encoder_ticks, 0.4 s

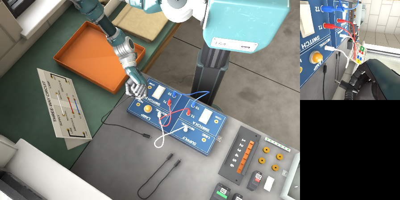R joints 56 97 -147 120 69 51 -94, 205 -313 149, 80 -17 -57, 22 98 2, 2, tips 19 35 106, 18 57 108, 6 45 63, -10 43 56, -22 42 50. Torso joints 883. Base. Camera 634 -103 1113, -41 -13 -90, -21 98 -5
2686,3156,379,3418,2829,2625,977,2,19,35,106,18,57,108,6,45,63,-10,43,56,-22,42,50,883,0,0,2048

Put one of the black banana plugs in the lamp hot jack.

2399,2888,458,3247,2949,3015,804,0,21,53,94,22,41,97,6,45,63,-10,44,55,-22,43,50,883,0,0,2048
